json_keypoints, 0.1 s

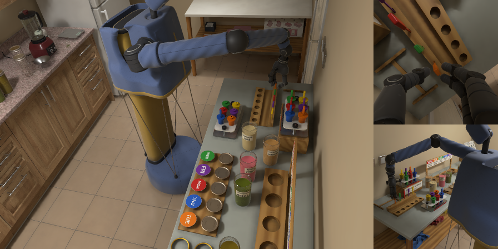R 718 308 122, -13 -1 -99, -89 44 11, 24, tips 0 -24 176, 15 22 178, -15 23 178. Base. Camera 1188 -1379 1397, -44 59 -68, 86 50 -11
{"arm": {"points": [733.3, 309.1, 241.0, 737.6, 298.7, 119.5, 698.2, 318.0, 124.5], "thumb": [0.0, -24.1, 176.2], "index": [15.2, 22.4, 178.2], "middle": [-15.2, 22.5, 177.9]}, "base": [0.0, 0.0, 0.000]}

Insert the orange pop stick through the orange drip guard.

{"arm": {"points": [733.4, 309.1, 241.3, 733.4, 300.9, 120.3, 702.8, 315.9, 124.2], "thumb": [0.0, -12.1, 176.2], "index": [15.2, 12.4, 178.2], "middle": [-15.2, 22.9, 178.0]}}
